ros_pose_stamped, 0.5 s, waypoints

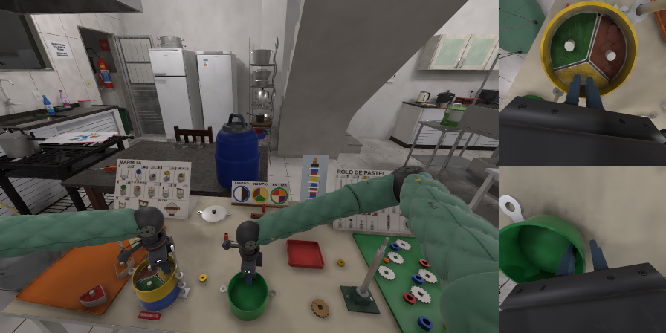R 577 -115 29, 0 0 -100, 95 -30 0, 28. L 614 163 111, 1 -6 -100, 98 20 0, 12. Base. Camera 154 -19 704, 87 -20 -46, -22 -98 0
right_pose: {position: {x: 0.5774, y: -0.1151, z: 0.0287}, orientation: {x: -0.805, y: -0.593, z: 0.002, w: 0.000}}
right_gripper: {position: 0.0276}
left_pose: {position: {x: 0.6143, y: 0.1629, z: 0.1109}, orientation: {x: 0.632, y: 0.774, z: -0.020, w: 0.023}}
left_gripper: {position: 0.0120}
base: {forward: 0.0000, left: 0.0000, turn_left: 0.000}

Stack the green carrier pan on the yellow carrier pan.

right_pose: {position: {x: 0.5779, y: -0.1153, z: 0.0286}, orientation: {x: -0.805, y: -0.593, z: 0.003, w: 0.000}}
right_gripper: {position: 0.0000}
left_pose: {position: {x: 0.6141, y: 0.1629, z: 0.1104}, orientation: {x: 0.632, y: 0.774, z: -0.020, w: 0.023}}
left_gripper: {position: 0.0270}
base: {forward: -0.0001, left: 0.0000, turn_left: 0.000}
